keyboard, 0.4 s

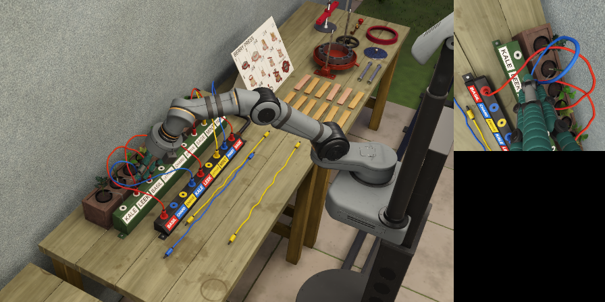R -233 1193 1255, -46 88 7, -88 -47 3, 16. Base. Camera 1417, 2 66 76, 100 -3 0

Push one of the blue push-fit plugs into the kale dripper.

> a42 f39 s19 j6 x10
